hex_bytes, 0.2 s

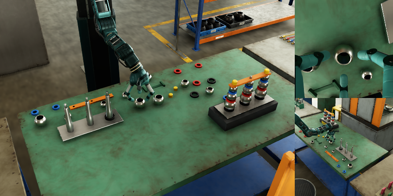R -40 925 1191, 0 100 0, -88 0 48, 64, tips 0 -40 147, 35 20 147, -35 20 147. Base. Camera 1806, 0 62 79, 100 0 0

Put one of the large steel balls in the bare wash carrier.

806801842800800800915800800800800800800800800800800800800
